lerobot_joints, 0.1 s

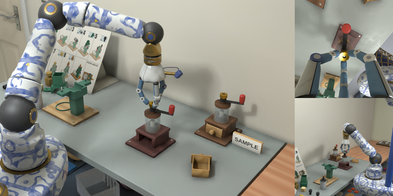R joints -8 44 -78 98 44 75 125, 387 -316 1033, 0 -2 -100, -91 42 -1, 26, tips 0 -21 146, 18 11 147, -19 11 147. Torso joints 539. Base. Camera -769 -728 1708, 82 31 -47, 35 -94 0
{"j1.pos": -7.9, "j2.pos": 44.0, "j3.pos": -78.4, "j4.pos": 97.9, "j5.pos": 44.4, "j6.pos": 75.3, "j7.pos": 125.4, "grip.pos": 18, "thumb_x.pos": 0.0, "thumb_y.pos": -20.7, "thumb_z.pos": 146.3, "index_x.pos": 17.8, "index_y.pos": 10.9, "index_z.pos": 147.1, "middle_x.pos": -19.0, "middle_y.pos": 10.6, "middle_z.pos": 147.1, "t1.pos": 538.6, "forward.pos": 0.0, "left.pos": 0.0, "turn_left.pos": 0.0}

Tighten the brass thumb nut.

{"j1.pos": -5.9, "j2.pos": 39.6, "j3.pos": -72.8, "j4.pos": 97.6, "j5.pos": 39.5, "j6.pos": 72.7, "j7.pos": 102.9, "grip.pos": 24, "thumb_x.pos": 0.0, "thumb_y.pos": -25.7, "thumb_z.pos": 146.3, "index_x.pos": 21.8, "index_y.pos": 12.9, "index_z.pos": 146.1, "middle_x.pos": -23.0, "middle_y.pos": 13.6, "middle_z.pos": 146.1, "t1.pos": 538.5, "forward.pos": -0.1, "left.pos": 0.0, "turn_left.pos": 0.0}
